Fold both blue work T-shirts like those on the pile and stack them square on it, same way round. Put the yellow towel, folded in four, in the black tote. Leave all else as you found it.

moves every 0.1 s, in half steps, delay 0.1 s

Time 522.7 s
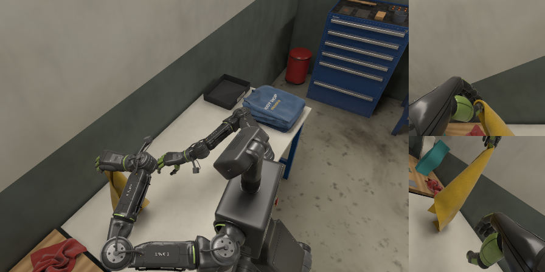C547 R439776457453588498412453495046t515516624i521577625m504577625r487578622l472580609e538743513 L396711420448582526582556488000t517458622i521442625m504445624r487447621l472445609e428705330

hold
hold
hold
hold
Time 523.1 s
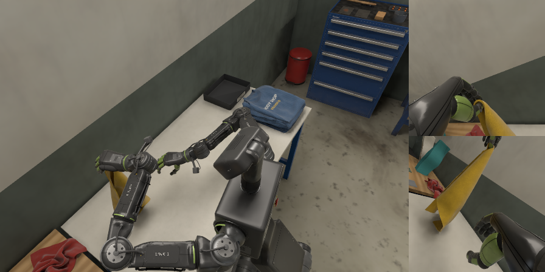C547 R439776457453588498412453495046t515516624i521577625m504577625r487578622l472580609e538743513 L396711420448582526582556488000t517458622i521442625m504445624r487447621l472445609e428705330

hold
hold
hold
hold
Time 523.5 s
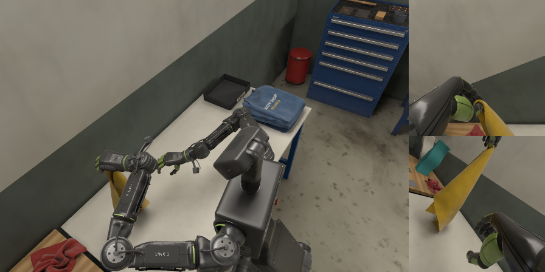C547 R439776457453588498412453495046t515516624i521577625m504577625r487578622l472580609e538743513 L396711420448582526582556488000t517458622i521442625m504445624r487447621l472445609e428705330

hold
hold
hold
hold
